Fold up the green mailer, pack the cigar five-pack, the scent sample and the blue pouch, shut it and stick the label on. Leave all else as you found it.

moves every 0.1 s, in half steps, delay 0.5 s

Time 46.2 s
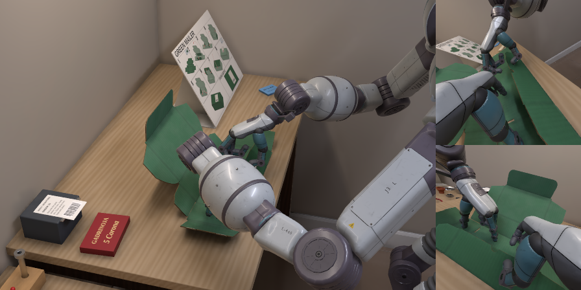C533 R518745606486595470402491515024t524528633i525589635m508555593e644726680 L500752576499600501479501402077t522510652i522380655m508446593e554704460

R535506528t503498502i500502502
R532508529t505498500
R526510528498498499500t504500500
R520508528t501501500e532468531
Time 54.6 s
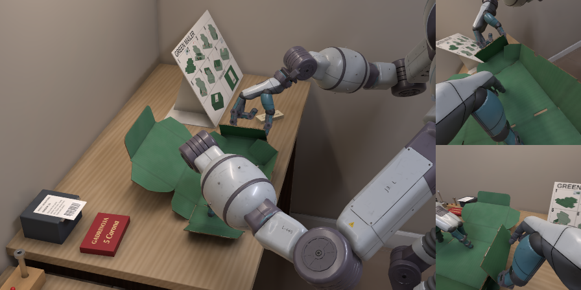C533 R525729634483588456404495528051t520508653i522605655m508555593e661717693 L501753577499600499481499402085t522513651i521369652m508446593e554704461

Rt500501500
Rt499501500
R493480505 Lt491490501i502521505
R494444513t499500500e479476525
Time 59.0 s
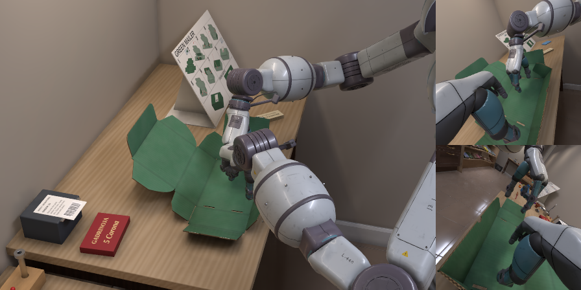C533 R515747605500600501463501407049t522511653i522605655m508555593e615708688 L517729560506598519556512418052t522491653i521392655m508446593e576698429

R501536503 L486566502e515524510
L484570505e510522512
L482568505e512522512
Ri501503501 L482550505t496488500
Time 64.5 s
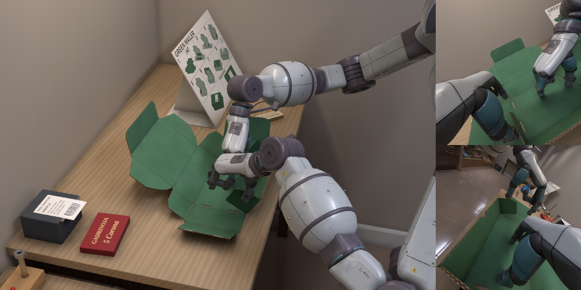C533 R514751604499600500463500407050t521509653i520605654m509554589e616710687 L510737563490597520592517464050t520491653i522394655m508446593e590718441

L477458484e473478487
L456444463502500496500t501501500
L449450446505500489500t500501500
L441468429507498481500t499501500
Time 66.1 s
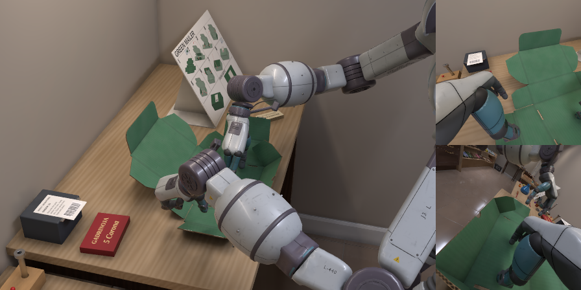C533 R514751604499600500463499407050t522509653i520605654m509554591e616710687 L480737545526589537594485470049t522489654i522394655m508446593e575711444

L496506503
hold
hold
hold
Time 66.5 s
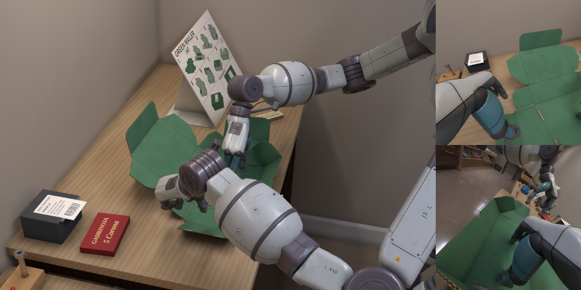C533 R514751604499600500463500407050t521509653i520605654m509554591e616710687 L481737545525590536595486471049t522489654i522394655m508446593e575711444

L481530511
L469554523
L472560533
L485548539
L501528543
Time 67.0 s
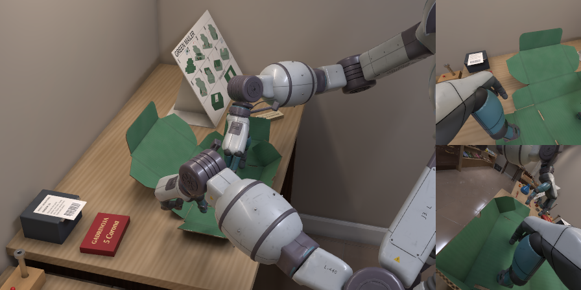C533 R514751604499600500463500407050t521509653i520605654m509554591e616710687 L481738545525590536595486471049t522489654i522394655m508446593e575711444

L515508543499500497500
L529486528496498503500
L539470510493496510500
L547466508487498518500
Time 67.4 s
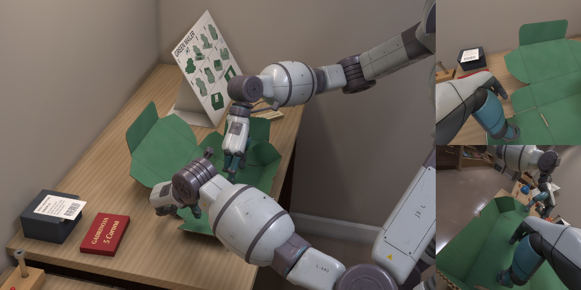C533 R514751604499600500463500407050t521509653i520605654m509554591e616710687 L476747550525590536594485470049t522489654i522394655m508446593e574714449

L552468521480502522500
L549474537478502518500i500501500
L541480547479502510500i500502500
L533494556487502503500
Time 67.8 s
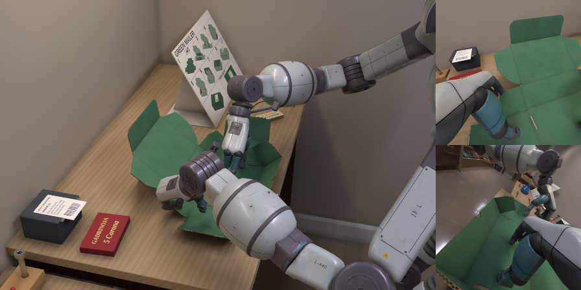C533 R514751604499600500463499407050t522509653i520605654m509554591e616710687 L481746557523591535595486472049t522489654i521393654m508446593e574717454

L523508562
L512522562i501501501e487516545
L502530559i502501501
L494524539
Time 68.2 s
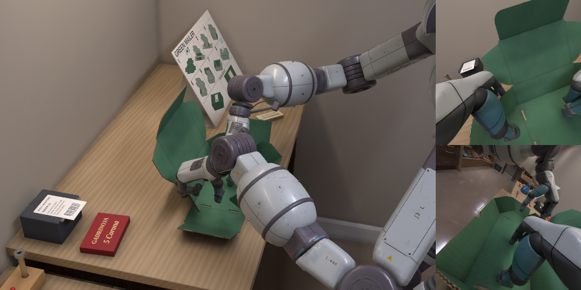C533 R514751604499600500463500407050t521509653i520605654m509554591e616710687 L491739562510597522596496473049t522489654i521393654m508446593e576717452

L491512513
L495486482
L501460462i500499500
L504438469
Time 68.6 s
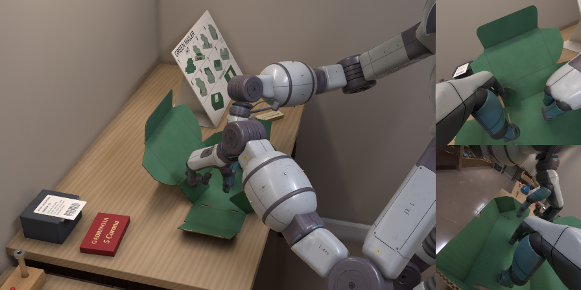C533 R514751604499600500463500407050t521509653i520605654m509554591e616710687 L496741574509598519596496473048t522489654i521395655m508446593e573721461

L505432476502500501500i500498499
L511454450512500503500
L515484411522500506500i499499500
L504506388527502504500e589468372
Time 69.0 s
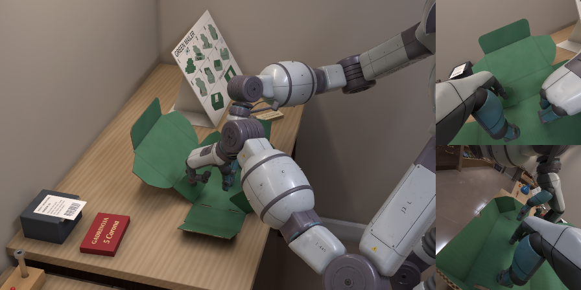C533 R514751604499600500463500407050t521510653i520605654m509554591e616710687 L496740574509598519596496473048t522489654i522396655m508446593e572721464

L486516384527502500500
L470524385525500494500
L467526395524500492500
L476516435
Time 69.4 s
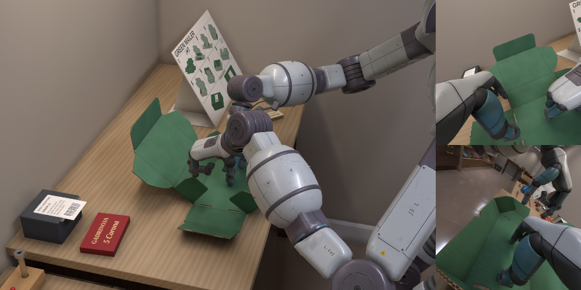C533 R514751604499600500463500407049t522510653i520606654m509554591e616710687 L498728565507597524596500473049t522489654i522394654m508446593e573717455

L489508477505500498500
hold
hold
hold
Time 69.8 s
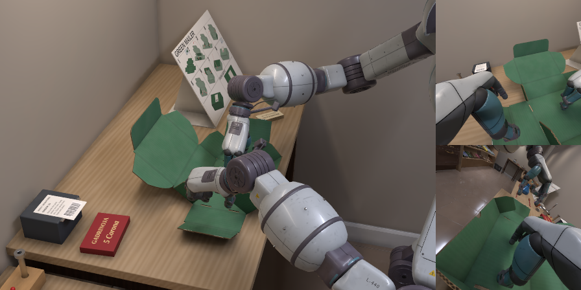C533 R514751604499600500463499407050t521509653i520605654m509554591e616710687 L496730541508590542596505472049t522489654i521394655m508446593e591709430

hold
L485532462
L475560428
L475580432
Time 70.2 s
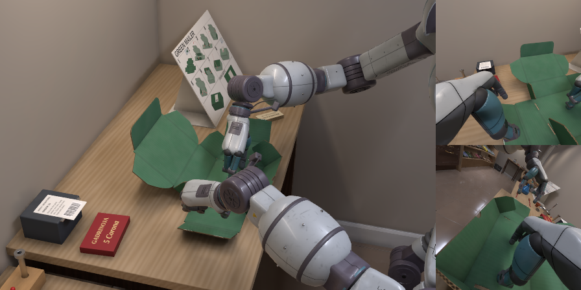C533 R514751604499600500463500407050t521510653i520605654m509554591e616710687 L494731536509588546596505472049t522489654i521394655m508446593e595705424

L483588458
L496574500
L506548534
L512522553
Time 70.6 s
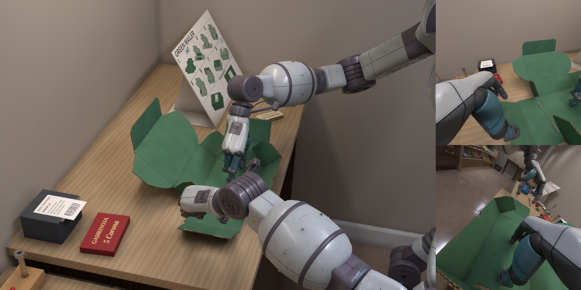C533 R514751604499600500463500407049t521510653i520605654m509554591e616710687 L493735530509588546596505472049t522489654i521394655m508446593e597704423

L514508558t499500500
L514502558
L512492553t499498500i501501500
L509474545t500494500i501505500m500500497
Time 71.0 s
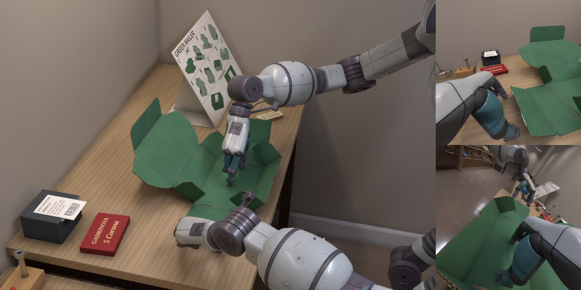C533 R514751604499600500463499407050t521509653i520605654m509554591e616710687 L491751525509588547596505472049t522489654i521394655m508446593e601705421

L508460538t500491500i501508500m500501496
L508452538t500502500i500499500m500500501
L508448542t501505500
L510450552t502507500i500495500
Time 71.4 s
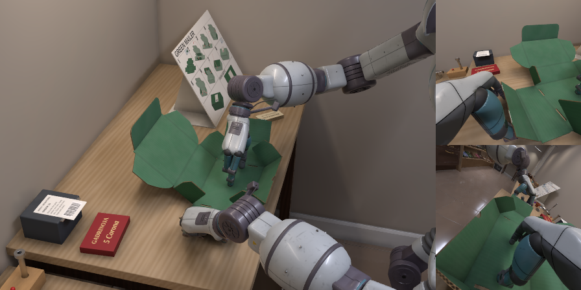C533 R514751604499600500463500407050t521509653i520605654m509554591e616710687 L494751536510588546596504472049t522490654i521394655m508446593e600711427

L514456558t504506500
L517466566t506505500i500497500
L518474571t507505500i500500499
L517484571i500501500
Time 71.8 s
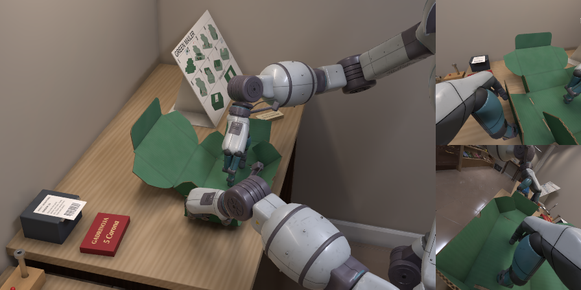C533 R514751604499600500463500407050t521509653i520605654m509554591e616710687 L497741544509588546596505473043t519485653i521397655m508446592e598714431

L515486565t504502500
L507494539t503500500
Lt502499500
L497504501t501498500
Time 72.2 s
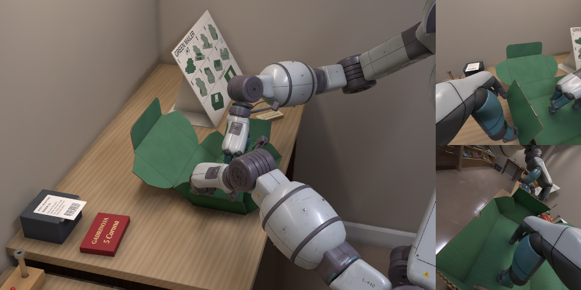C533 R514751604499600500463500407050t521509653i520605654m509554591e616710687 L500731556509588546596505472051t520491653i521393655m508446593e592716437

Lt500498500
L496498500t500497500
L492466494t499497500
L491434487500502500500
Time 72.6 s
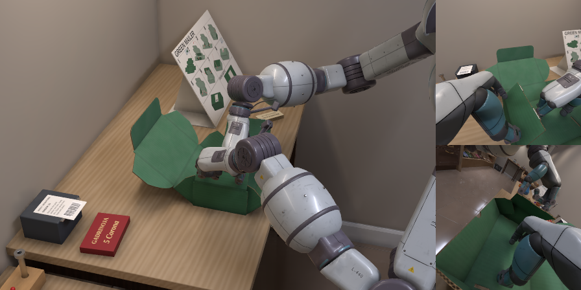C533 R514751604499600500463500407050t521510653i520605654m509554591e616710687 L503728566509588546596505472053t524493653i521394655m508446593e588721447

L493430492496510503500t499498501
L496444503495520506500
L497464516491536509500t499499500
R503530504 L498484526488552514500
